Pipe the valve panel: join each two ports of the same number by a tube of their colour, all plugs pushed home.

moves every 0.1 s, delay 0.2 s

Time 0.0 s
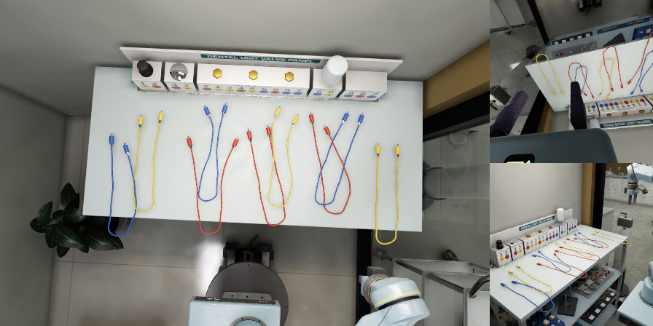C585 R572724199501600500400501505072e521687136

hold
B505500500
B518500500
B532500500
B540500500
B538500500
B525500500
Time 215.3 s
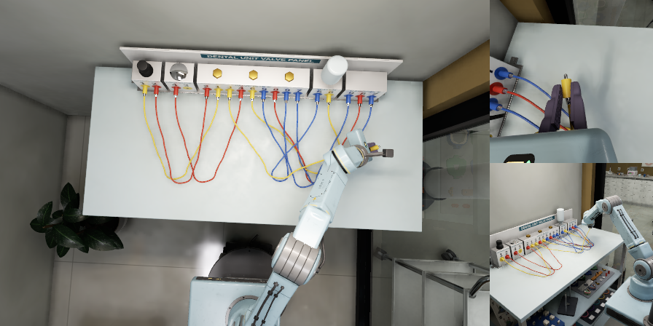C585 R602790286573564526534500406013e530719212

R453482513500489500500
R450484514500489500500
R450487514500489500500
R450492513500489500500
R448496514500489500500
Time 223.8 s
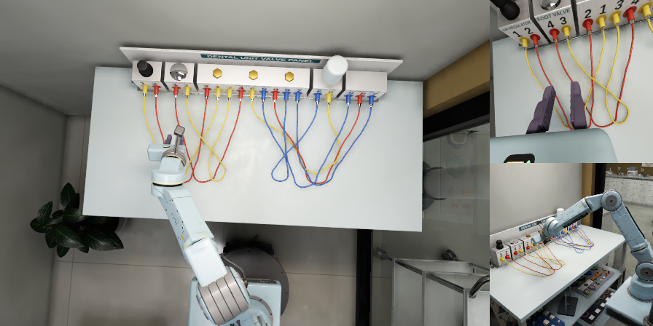C585 R450775294503571570600500496025e488702195

hold
hold
hold
hold
hold
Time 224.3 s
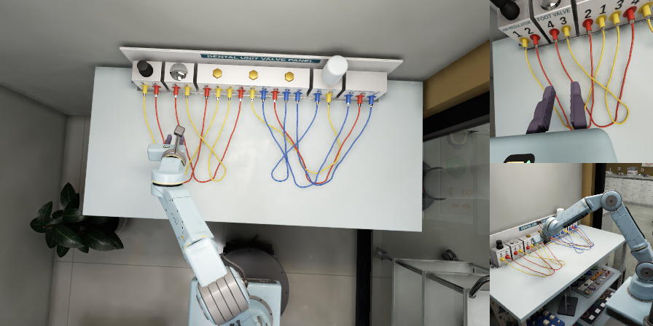C585 R450775294503571570600500496025e488702195

done
